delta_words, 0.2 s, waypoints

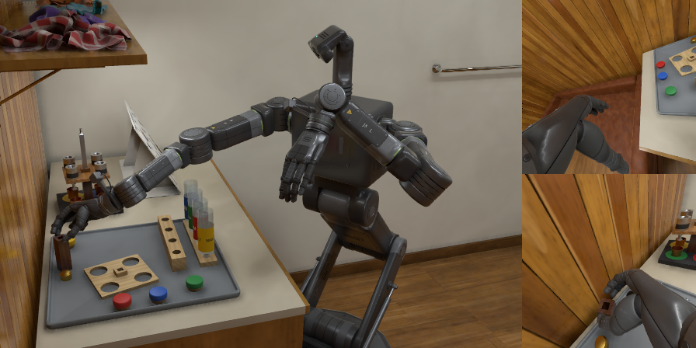R -534 731 1330, -54 64 -54, -71 0 71, 39, tips 16 21 124, 24 74 125, 6 75 125, -10 40 66, -21 39 59. L 96 530 1216, 0 100 0, 59 -1 81, 96, tips 15 12 123, 21 -106 124, 4 -106 125, -13 -107 122, -28 -104 102. Base. Camera 1665, 1 38 93, 100 -1 0

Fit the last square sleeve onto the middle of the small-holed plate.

R down 19 open 2t499498500i500500500m500500500r500500500l500500501 L right 0 tipaway 0 B500500500
